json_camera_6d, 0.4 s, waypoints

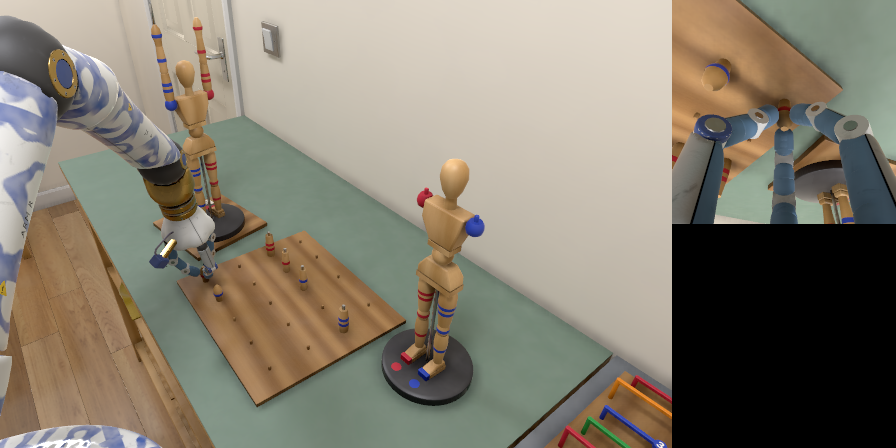R -254 84 915, 6 72 69, -69 -47 56, 13, tips 0 -14 147, 13 7 147, -13 7 147. Base. Camera 624, -1 -83 -56
{"arm": {"position": [-0.254, 0.084, 0.915], "rotation": [-0.725, 0.509, -0.464, -0.686, -0.469, 0.556], "gripper": 0.013, "thumb": [0.000, -0.014, 0.147], "index": [0.013, 0.007, 0.147], "middle": [-0.013, 0.007, 0.147]}, "base": [0.000, 0.000, 0.000]}

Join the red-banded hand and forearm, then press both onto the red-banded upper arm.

{"arm": {"position": [-0.254, 0.084, 0.916], "rotation": [-0.725, 0.509, -0.464, -0.686, -0.469, 0.556], "gripper": 0.000, "thumb": [0.000, 0.002, 0.138], "index": [-0.007, -0.005, 0.134], "middle": [0.006, -0.004, 0.134]}, "base": [0.000, 0.000, 0.000]}
